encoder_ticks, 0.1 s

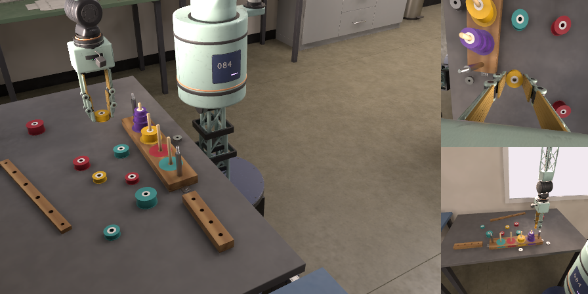R joints 73 46 136 4 -2 -78, 182 -505 876, 0 -1 -100, 2 -100 1, 48. Torso joints 235. Base. Camera 1492 -731 1574, -74 38 -56, 46 89 -1
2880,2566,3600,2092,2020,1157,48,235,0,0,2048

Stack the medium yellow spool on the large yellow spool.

2834,2526,3611,2071,2054,1223,39,235,0,0,2048
